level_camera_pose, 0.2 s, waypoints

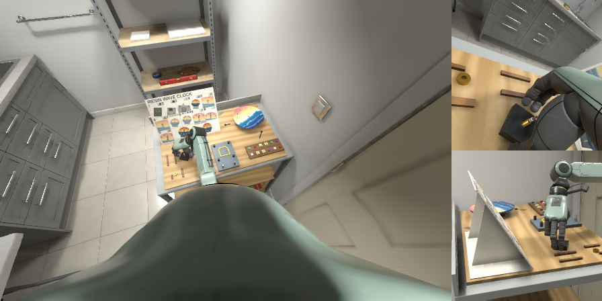R -267 853 500, 0 100 1, -98 0 22, 68, tips 20 13 149, 31 100 150, 8 99 150, -14 49 80. Base. Camera 890, 0 85 53, 100 0 0
R433713375500600501402500522068t500500500i500500500m500500500r500500500 B500500500

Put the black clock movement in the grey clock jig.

R433713375500600501402500522059t500505500i500495500m500495500
